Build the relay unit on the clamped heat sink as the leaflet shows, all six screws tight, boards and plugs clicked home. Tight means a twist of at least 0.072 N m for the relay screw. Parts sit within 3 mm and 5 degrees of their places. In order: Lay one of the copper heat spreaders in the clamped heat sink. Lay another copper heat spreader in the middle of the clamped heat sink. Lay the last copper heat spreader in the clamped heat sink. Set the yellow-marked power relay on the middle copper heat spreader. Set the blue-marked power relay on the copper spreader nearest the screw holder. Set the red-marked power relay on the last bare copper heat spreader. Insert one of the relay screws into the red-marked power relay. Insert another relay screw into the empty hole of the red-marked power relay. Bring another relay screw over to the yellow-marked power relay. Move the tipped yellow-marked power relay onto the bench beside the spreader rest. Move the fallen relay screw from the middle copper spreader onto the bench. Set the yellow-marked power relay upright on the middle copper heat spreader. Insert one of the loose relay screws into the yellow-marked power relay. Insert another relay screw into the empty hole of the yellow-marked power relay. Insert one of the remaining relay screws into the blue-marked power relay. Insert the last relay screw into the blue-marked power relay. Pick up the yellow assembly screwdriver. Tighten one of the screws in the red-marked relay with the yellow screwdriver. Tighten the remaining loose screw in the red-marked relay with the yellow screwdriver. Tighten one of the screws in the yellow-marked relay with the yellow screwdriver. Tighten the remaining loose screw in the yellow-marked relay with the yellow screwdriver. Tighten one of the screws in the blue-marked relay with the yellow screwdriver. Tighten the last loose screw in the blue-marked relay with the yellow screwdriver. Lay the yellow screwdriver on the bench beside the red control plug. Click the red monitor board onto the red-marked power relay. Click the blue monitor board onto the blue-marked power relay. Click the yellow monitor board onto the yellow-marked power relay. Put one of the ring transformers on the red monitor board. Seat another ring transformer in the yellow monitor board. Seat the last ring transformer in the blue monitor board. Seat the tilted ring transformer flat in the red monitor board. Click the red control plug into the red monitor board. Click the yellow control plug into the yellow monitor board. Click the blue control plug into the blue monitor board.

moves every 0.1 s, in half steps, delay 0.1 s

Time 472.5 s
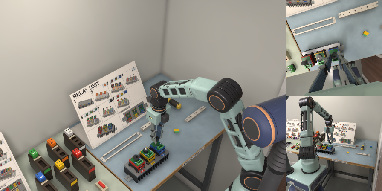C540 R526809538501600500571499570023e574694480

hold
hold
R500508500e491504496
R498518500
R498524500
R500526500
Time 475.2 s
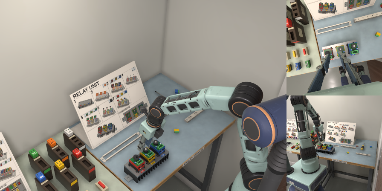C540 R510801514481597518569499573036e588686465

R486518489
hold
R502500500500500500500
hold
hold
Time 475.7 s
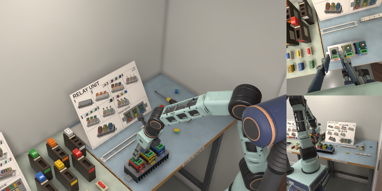C540 R507804509477595521568500573036e587687463

hold
R497514504
R495528507
R493534507
R495532505
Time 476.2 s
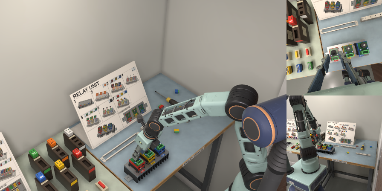C540 R506808510477595521568500573036e584687464

R495524503
R498518502
hold
R500502500
hold
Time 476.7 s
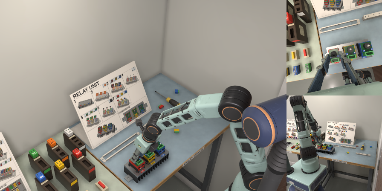C540 R505813511477595521568500573036e579689464

hold
R500500500500500500480
hold
hold
hold
hold
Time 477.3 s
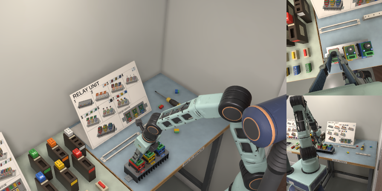C540 R505813511477595521568500573022e579689464

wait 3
R502492498
R502482498
R502478498495500495500
R498482502488500488500
R495488505481500480500
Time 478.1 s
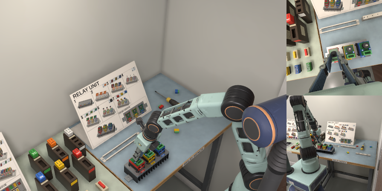C540 R506810510478596520568500573021e581689465

R493492505476500475500
R493496505475500473500
R493498507473500472500
R495498507473500472500e434546534
R495500507474500475500
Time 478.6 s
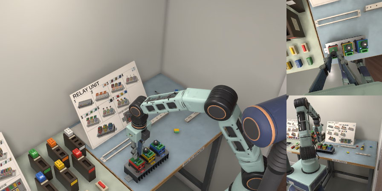C540 R504807512502600499568500573021e568696472

R493502505475500473500
R495502507475500473500
R495504507475500473500
R495504507473500472500
R495506505474500475500
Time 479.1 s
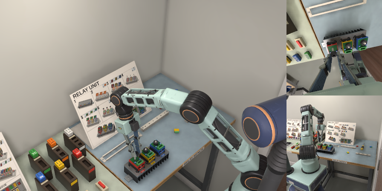C540 R502807514527593476568500574021e551713484

R495506505478500477500
R498504502488500488500
R500502500497500495500
hold
hold
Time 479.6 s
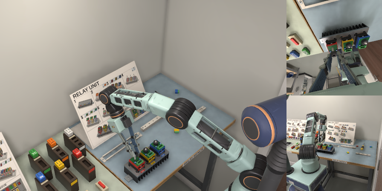C540 R501808515541583462568500574021e543729494

hold
R500504502
R498508502
R498512502
R498514500
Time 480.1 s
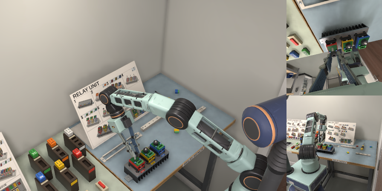C540 R501809515541583463568500574021e543730494

R500516500
R500518500
R502518500
R502518500
hold
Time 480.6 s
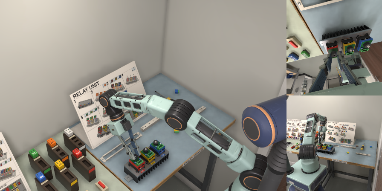C540 R501813515541583463568500574021e542731494

hold
hold
R502504500
R502506500
R502506500
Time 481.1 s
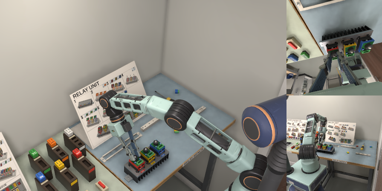C540 R501815515541583463568500574021e542732494

hold
hold
R502506500500500500513
hold
hold
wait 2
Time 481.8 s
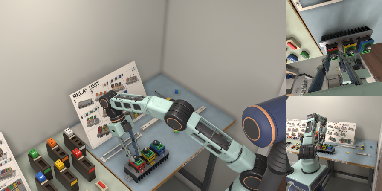C540 R501815515541583463568500574034e542732494

hold
hold
hold
R500496500
R500482500
R498472500
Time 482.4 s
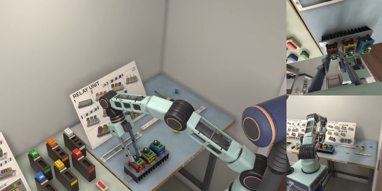C540 R501815515541583463568500574035e542732494

R498472500
R500480500
hold
R500498500
hold
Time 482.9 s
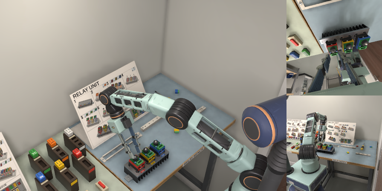C540 R501809515541583463568500574035e543730494

hold
R506480511502500502503
R513462529505500507500
R525468558513500515500
R537492585521500520500
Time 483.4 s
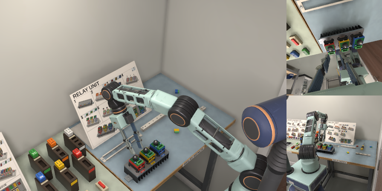C540 R502805520538586465568500574038e545726494

R544508600524498523500
R545518604524498525500e542452502
R543522602524498525500
R544522600524498525500
R544522600524498525500
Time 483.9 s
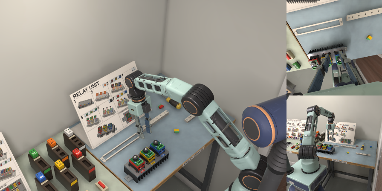C540 R514808546517597485567500574038e556713496

R544522600524498525500
R543522602524498525500
R543522602524498525500
R544520600524498525500
R544522598524498525500
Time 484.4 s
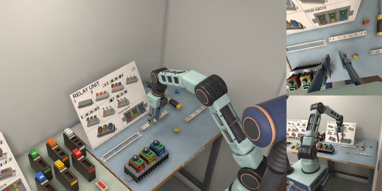C540 R526814574494600505565500576038e568707501

R542522600523500527500
R543522602523500527500
R542522600523498527500
R542524598523498527500e568518560
R540526597521498527500
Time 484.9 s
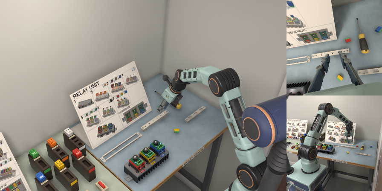C540 R537820601470592525564500577038e582707514

R535530592520498524500
R519532569515500517500
R502532541508500510500
R493520517505500505500
R497508506
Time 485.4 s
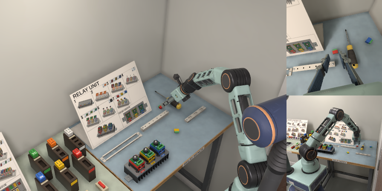C540 R543828619457583536564500577038e598716529

hold
hold
hold
hold
R492516509
R487532516498500502500
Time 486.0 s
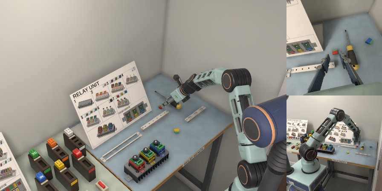C540 R543829620456582537564499577038e599717530

R484542517
R485538513
R488530508
R493522505
R497510504
